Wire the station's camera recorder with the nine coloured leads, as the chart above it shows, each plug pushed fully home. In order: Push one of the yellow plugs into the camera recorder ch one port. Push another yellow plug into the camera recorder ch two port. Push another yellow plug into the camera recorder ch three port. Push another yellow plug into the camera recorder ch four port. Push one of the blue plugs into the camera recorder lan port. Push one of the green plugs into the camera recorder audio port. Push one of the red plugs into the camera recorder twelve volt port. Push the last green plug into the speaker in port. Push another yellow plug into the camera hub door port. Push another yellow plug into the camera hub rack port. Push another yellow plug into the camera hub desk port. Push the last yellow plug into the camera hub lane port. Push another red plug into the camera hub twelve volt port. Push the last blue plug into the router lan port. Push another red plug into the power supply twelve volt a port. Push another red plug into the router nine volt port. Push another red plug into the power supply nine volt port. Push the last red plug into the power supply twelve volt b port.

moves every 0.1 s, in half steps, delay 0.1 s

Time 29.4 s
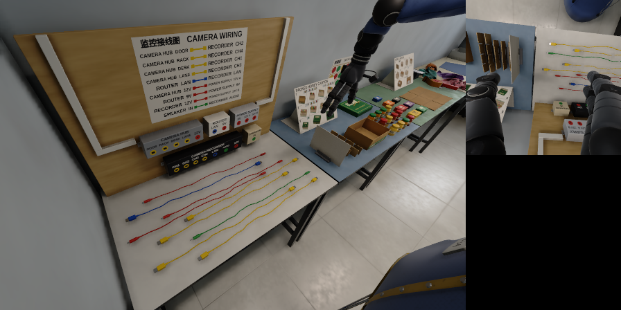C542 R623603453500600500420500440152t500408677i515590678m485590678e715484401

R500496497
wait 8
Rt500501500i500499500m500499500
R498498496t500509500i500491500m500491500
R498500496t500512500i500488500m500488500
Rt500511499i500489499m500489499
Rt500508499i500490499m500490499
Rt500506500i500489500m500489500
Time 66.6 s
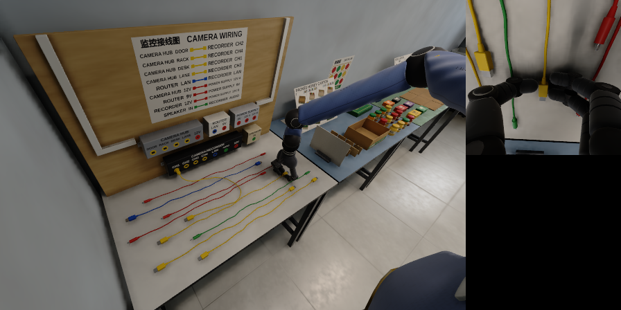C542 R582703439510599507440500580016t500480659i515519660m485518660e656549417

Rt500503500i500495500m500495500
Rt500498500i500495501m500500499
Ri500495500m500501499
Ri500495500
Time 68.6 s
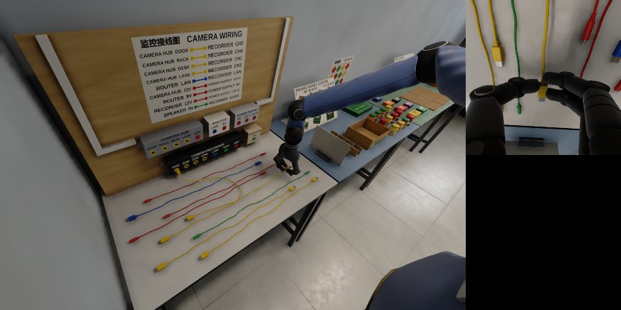C542 R582692439510599507440500580006t500483658i515508659m485515660e661545416

hold
hold
hold
hold
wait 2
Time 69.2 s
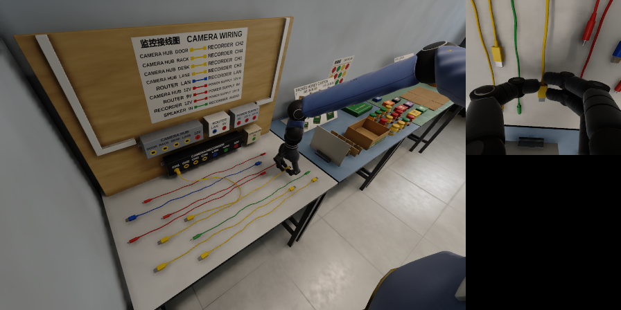C542 R582692439510599507440500580006t500483658i515508659m485515660e661545416

hold
R482480496500492500500
R460466492500484500500e478484509
R424462488502470501500
R394468485502458501500
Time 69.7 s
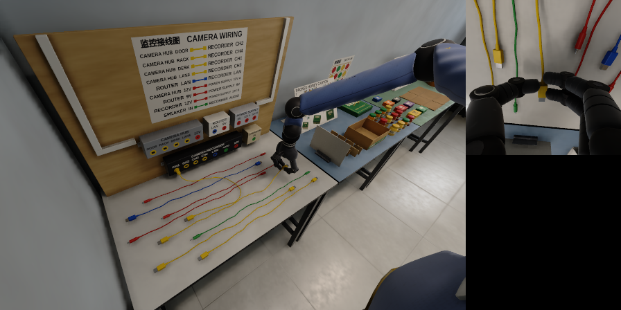C542 R578689439509599508436500577006t500483658i515508659m485515660e659544416

R374476480501450503500e414498523
R368482479503448504500e410498521
R368486479503446504500e405496519
R369490477503446504500e402498515
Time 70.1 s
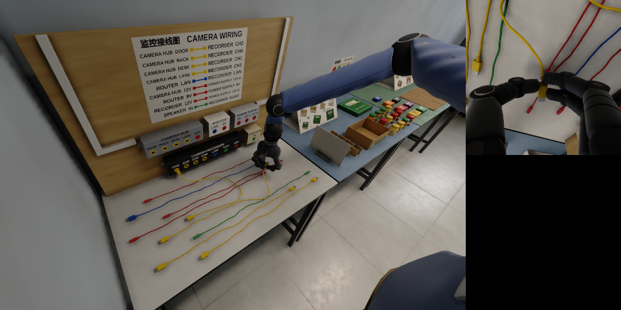C542 R553685436504599511414498551006t500483658i515508659m485515660e641542421

R367490476500446504500
R367492476500448504500
R366494478500448504500e405504504
R367496476500446504500e402502500
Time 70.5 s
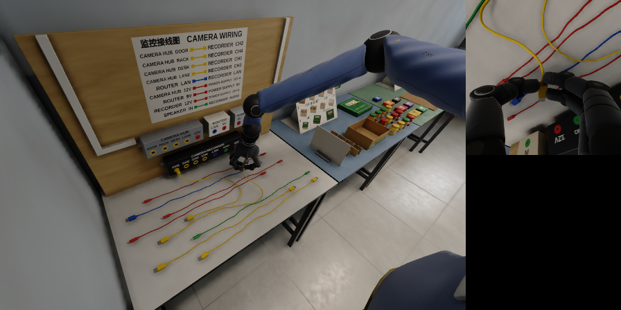C542 R522683431496599512401495509006t500483658i515508659m485515660e620542423

R367498476500446504500e398500496
R366498478499446506500e398506491
R368500479499448506500e398508487
R370504480500448504500e396510481
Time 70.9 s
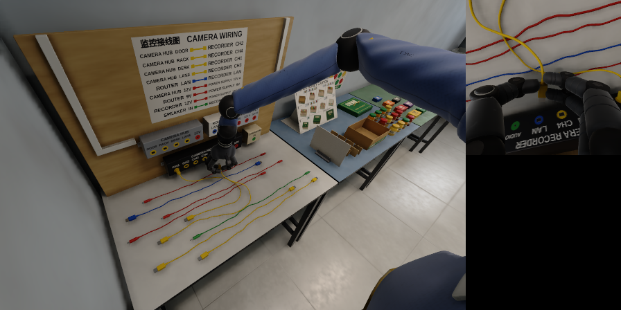C542 R493684427490599508405492470006t500483658i515508659m485515660e597542423

R373508483500454504500e394516476
R384512489500462504500e396516472
R410514497501478503500e417522474
R440516505501492503500e443526480
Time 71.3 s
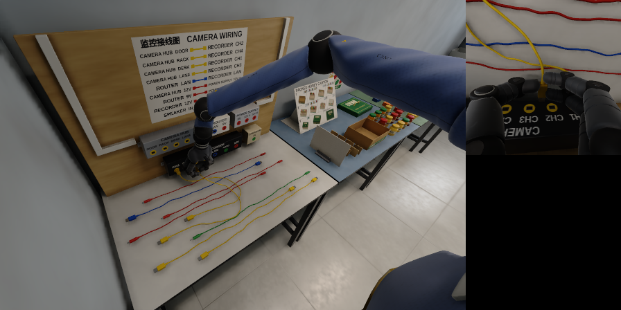C542 R467686424486599503419490442006t500483658i515508659m485515660e575543418

R472510507
R493502501
hold
hold
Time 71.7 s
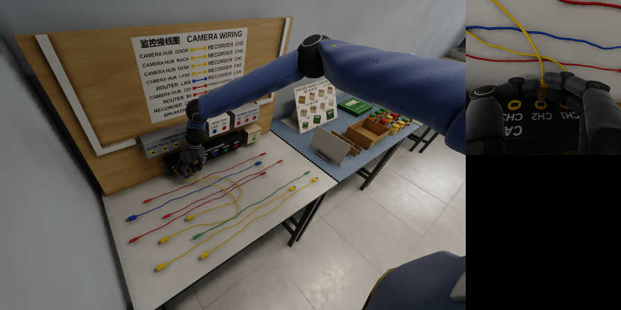C542 R462688425485599503420490441006t500483658i515508659m485515660e567546415

hold
hold
hold
R501498498
hold
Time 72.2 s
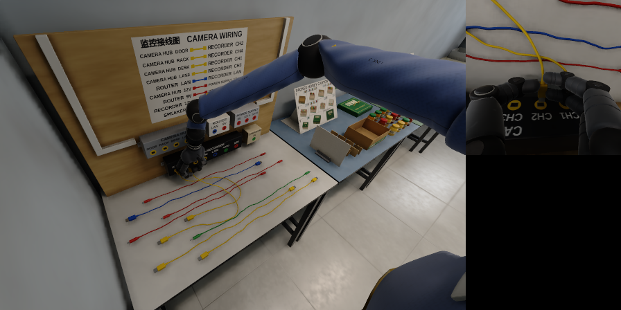C542 R461689425485599503420489441006t500483658i515508659m485515660e567546415

hold
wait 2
R500496500500498500500
R496498503
R496498505
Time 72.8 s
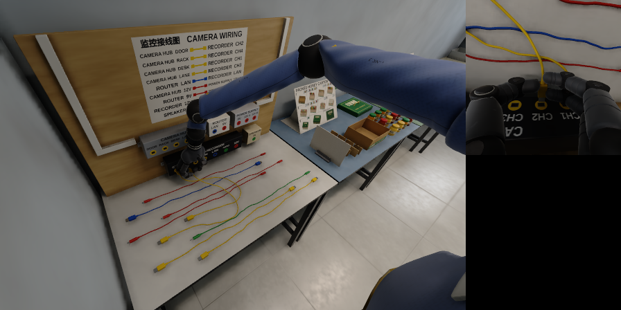C542 R462689425485599503420489441006t500483658i515508659m485515660e568546415

R496498505499500497500
R495498506
R493498505500500500500
R494496508
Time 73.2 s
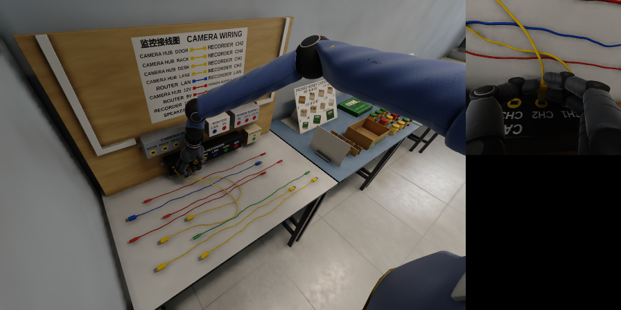C542 R461689427485599502420490441006t500483658i515508659m485515660e566547414

R494496508
R492496507
R492496507
R491496509
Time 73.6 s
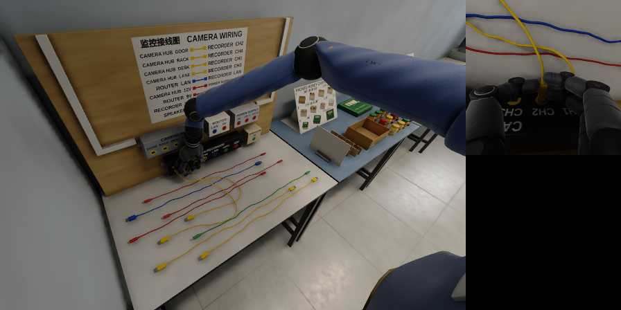C542 R459689429485599502420489441006t500483658i515508659m485515660e565547414

R493498510
R492496512
R489496513
R489496515
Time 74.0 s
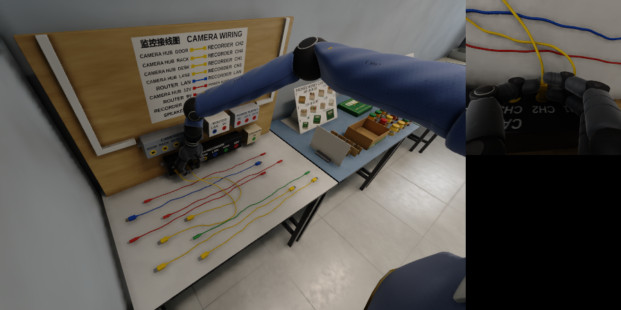C542 R459689430485599502420490440006t500483658i515508659m485515660e564548413

R490496511
R491496514
R490496517
R487496518
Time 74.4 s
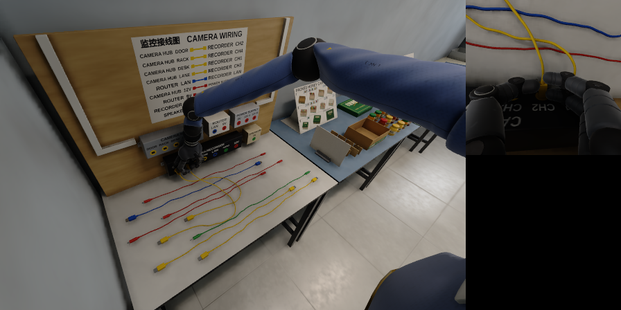C542 R458689430485599502420490441006t500483659i515508659m485515660e563548413

R501498498
R501496498
hold
hold
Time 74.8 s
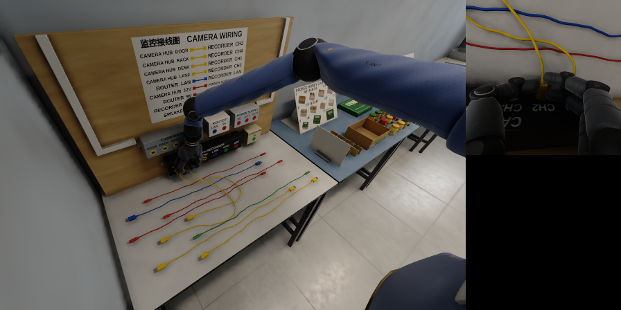C542 R458689430485599503420490441006t500483659i515508659m485515660e563548413

hold
hold
R500496500
hold
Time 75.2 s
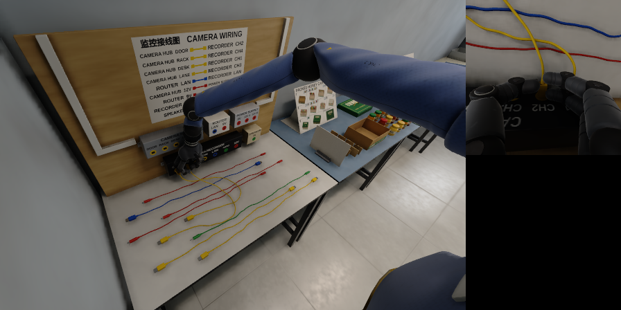C542 R458689430485599502420489441006t500483659i515508659m485515660e563548413

hold
R501496498t500518489i500486492m500486492
R502496496t500508494i500497496m500494496
Rt500497500i500510500m500504500
Rt500493501i500514501m500507500
Rt500492501i500514501m500507500
Ri500508501
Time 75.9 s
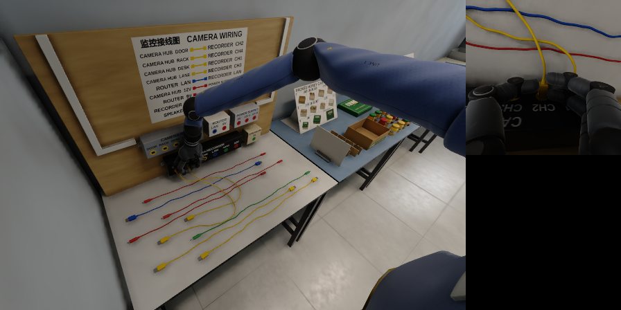C542 R458689430485599502420489441014t500480659i515516659m485519660e564548414

Rt500499499i500502500m500502500
R501494498
R504480497t500501500
R504462491500498500500
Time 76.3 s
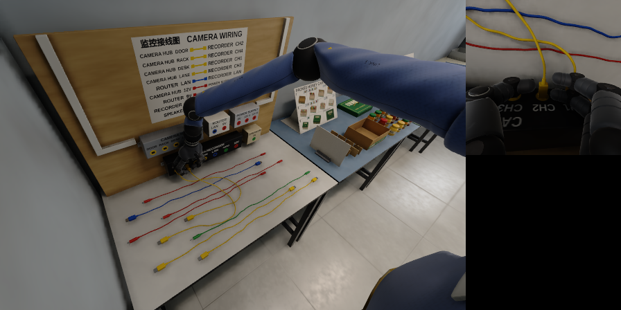C542 R458689430485599502420489441025t500476658i515523660m485523660e564548414

R506448465500492500500
R506448436501482498500
R500464402504466497500e490466497
R494480378504452497500e469472492
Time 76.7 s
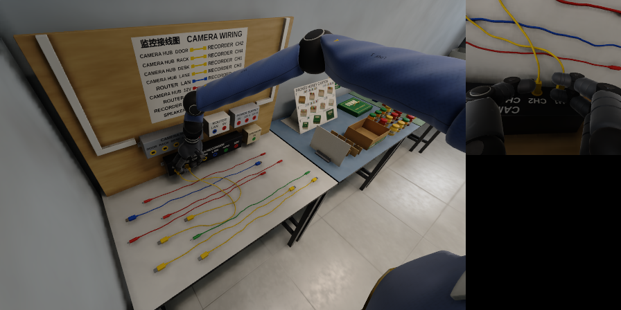C542 R459681426485599502423489437024t500476659i515523660m485523660e567542415

R491494365502446496500e462482486
R493498366502446496500e457488484
R492500363503446499500e451488481
R493502366503446499500
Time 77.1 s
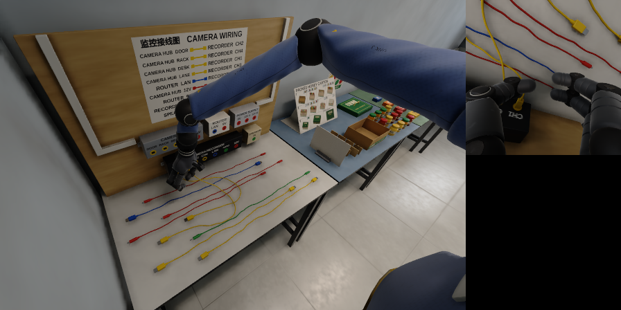C542 R458678398486599500452493412024t500476659i515523660m485523660e561536413

R491500365503446499500
R490498367503446499500
R491502365503446499500e432494465
R492504363503446499500e428492461
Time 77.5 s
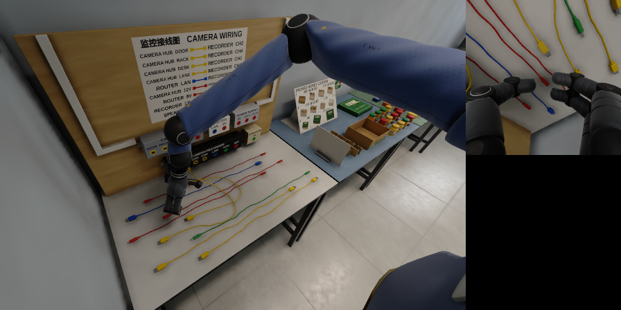C542 R456679370487599497490496401024t500476659i515523660m485523660e550534408

R491504365503446499500e428498457
R491506370502446501500e429502455
R491512374502448501500
R494518388504454502500
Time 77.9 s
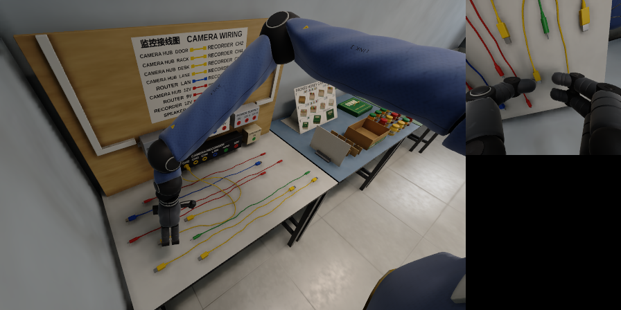C542 R454680342489599495530498404024t500476659i515523660m485523660e534532399

R496528416502466501500
R496530447499480502500
R498520477499492502500
R502506492
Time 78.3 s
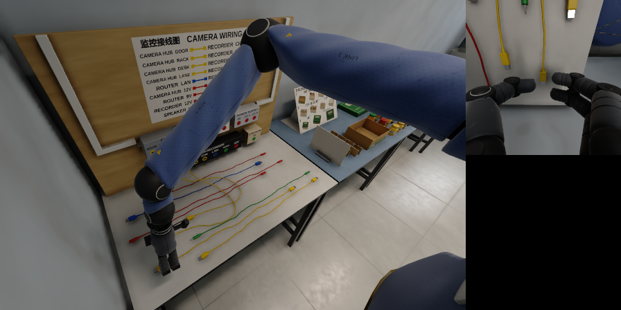C542 R453686324490599494553500415024t500476659i515523660m485523660e523536390

R501498498500500500500
hold
R497502496
R493520497500498500500
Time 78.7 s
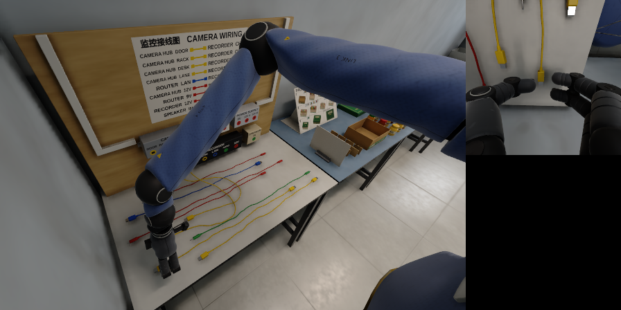C542 R453687324490599494554500416024t500476659i515523660m485523660e523537390

R487542498e496548494
R489556499500498500500e507578499
R494558499500498500500
R498546499
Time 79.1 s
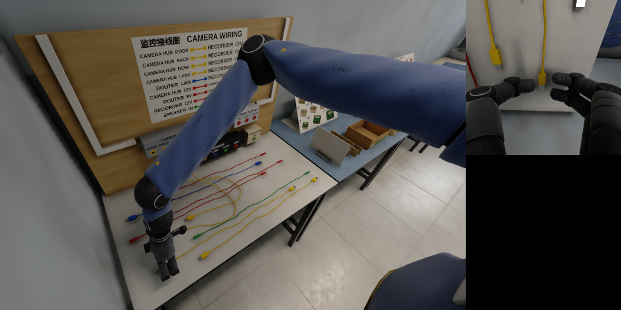C542 R451695323490599493555500417024t500476659i515523660m485523660e523545389

R499532497
R500514496
hold
hold
